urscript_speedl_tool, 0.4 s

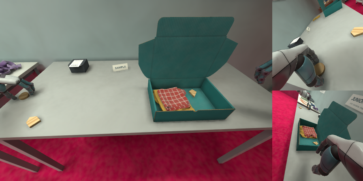R 597 284 372, 0 100 0, -86 0 51, 50, tips 21 23 153, 30 93 155, 6 93 154. L -719 470 482, 1 100 2, -85 2 -53, 64, tips 21 -16 153, 30 -100 155, 6 -100 154. Base. Head -5 42. Camera 490, 0 67 74, 100 0 0

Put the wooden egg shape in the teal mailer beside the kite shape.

speedl(in_tool([0.000, 0.000, 0.000, 0.00, 0.00, 0.00]), a=5) # right
rq_move(148) # right
set_thumb([0.000, 0.000, 0.000]) # right
set_index([0.000, 0.000, 0.000]) # right
set_middle([0.000, 0.000, 0.000]) # right
speedl(in_tool([0.000, -0.001, 0.001, 0.00, 0.00, 0.00]), a=5) # left
rq_move(154) # left
set_thumb([0.000, -0.019, -0.001]) # left
set_index([0.000, 0.014, -0.001]) # left
set_middle([0.000, 0.013, -0.001]) # left
set_base([0.000, 0.000, 0.000])
set_head([0.00, 0.00])
